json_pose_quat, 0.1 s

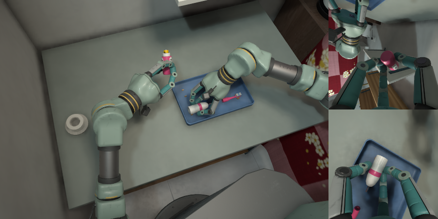R 479 -201 844, 12 47 -87, 97 -23 1, 21, tips 0 -38 147, 7 4 148, -7 4 147. L 552 -128 1021, 28 -95 -14, 70 30 -65, 14, tips 0 35 146, 5 -2 145, -5 -2 145. Camera 228 127 1616, 34 -26 -91, -54 -84 4
{"right": {"position": [0.479, -0.201, 0.844], "rotation": [0.153, -0.759, -0.601, -0.199], "gripper": 0.021, "thumb": [0.000, -0.038, 0.147], "index": [0.007, 0.004, 0.148], "middle": [-0.007, 0.004, 0.147]}, "left": {"position": [0.552, -0.128, 1.021], "rotation": [0.356, 0.214, 0.723, -0.552], "gripper": 0.014, "thumb": [0.000, 0.035, 0.146], "index": [0.005, -0.002, 0.145], "middle": [-0.005, -0.002, 0.145]}}

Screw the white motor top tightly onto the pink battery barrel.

{"right": {"gripper": 0.004, "thumb": [0.000, -0.033, 0.146], "index": [0.000, 0.000, 0.144], "middle": [0.000, 0.000, 0.143]}, "left": {"gripper": 0.027, "thumb": [0.000, 0.009, 0.135], "index": [-0.024, 0.014, 0.120], "middle": [0.024, 0.014, 0.119]}}
